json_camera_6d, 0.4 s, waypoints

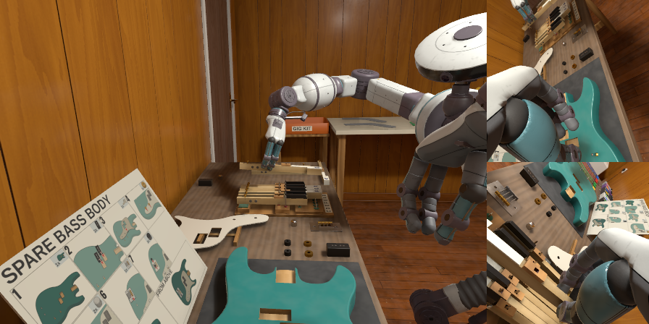R 87 5 1223, -30 91 28, -12 26 -96, 7, tips 21 45 153, 34 72 155, 10 72 154. L 265 88 476, -25 97 8, 21 13 -97, 20, tips 21 -38 153, 34 -78 154, 9 -78 155. Base. Camera 490, -4 -96 -28
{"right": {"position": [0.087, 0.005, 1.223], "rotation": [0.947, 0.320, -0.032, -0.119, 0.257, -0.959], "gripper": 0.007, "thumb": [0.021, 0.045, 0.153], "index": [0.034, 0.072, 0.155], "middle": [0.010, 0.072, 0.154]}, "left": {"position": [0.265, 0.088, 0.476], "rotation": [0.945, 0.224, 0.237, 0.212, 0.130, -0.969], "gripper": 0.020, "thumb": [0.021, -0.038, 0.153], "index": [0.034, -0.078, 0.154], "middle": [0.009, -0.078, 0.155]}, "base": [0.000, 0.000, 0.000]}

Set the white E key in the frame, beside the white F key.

{"right": {"position": [0.080, 0.050, 1.177], "rotation": [0.963, 0.268, -0.041, -0.110, 0.249, -0.962], "gripper": 0.000, "thumb": [0.023, 0.061, 0.148], "index": [0.032, 0.063, 0.152], "middle": [0.009, 0.065, 0.151]}, "left": {"position": [0.264, 0.088, 0.477], "rotation": [0.945, 0.222, 0.240, 0.214, 0.134, -0.968], "gripper": 0.021, "thumb": [0.021, -0.038, 0.153], "index": [0.034, -0.077, 0.154], "middle": [0.009, -0.078, 0.155]}, "base": [0.000, 0.000, 0.000]}
